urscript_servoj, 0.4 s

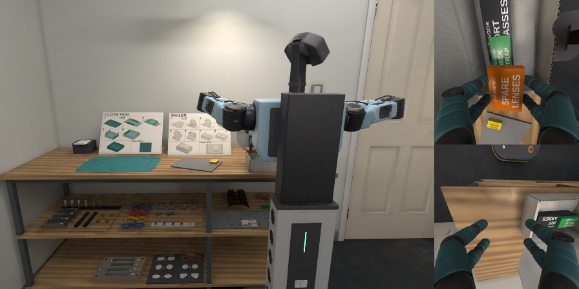R joints 106 70 -106 124 92 -72 -37, 432 -220 150, 17 18 -97, -3 98 17, 60, tips 18 -38 131, 19 38 131, -19 38 131, -19 -38 131. L joints 99 29 -105 97 93 -78 61, 483 80 115, 7 0 -100, -99 11 -6, 50, tips 18 32 131, 19 -34 131, -19 -33 131, -19 33 131. Torso joints 688. Base. Camera -988 345 514, 97 -4 -25, -4 -100 1
servoj([1.8550, 1.2211, -1.8506, 2.1685, 1.6071, -1.2610, -0.6469]) # right
rq_move(118) # right
set_thumb([0.018, -0.038, 0.131]) # right
set_index([0.019, 0.038, 0.131]) # right
set_middle([-0.019, 0.038, 0.131]) # right
set_ring([-0.019, -0.038, 0.131]) # right
servoj([1.7331, 0.4985, -1.8254, 1.6917, 1.6282, -1.3565, 1.0690]) # left
rq_move(141) # left
set_thumb([0.018, 0.032, 0.131]) # left
set_index([0.019, -0.034, 0.131]) # left
set_middle([-0.019, -0.033, 0.131]) # left
set_ring([-0.019, 0.033, 0.131]) # left
set_torso([0.688])
set_base([0.000, 0.000, 0.0000])

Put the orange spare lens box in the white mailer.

servoj([1.8549, 1.2226, -1.8507, 2.1697, 1.6067, -1.2598, -0.6474]) # right
rq_move(117) # right
servoj([1.7026, 0.1268, -1.7978, 1.3883, 1.6715, -1.3700, 1.2255]) # left
rq_move(175) # left
set_thumb([0.018, 0.021, 0.128]) # left
set_index([0.019, -0.016, 0.127]) # left
set_middle([-0.019, -0.016, 0.128]) # left
set_ring([-0.019, 0.016, 0.127]) # left
set_base([0.000, 0.000, 0.0003])
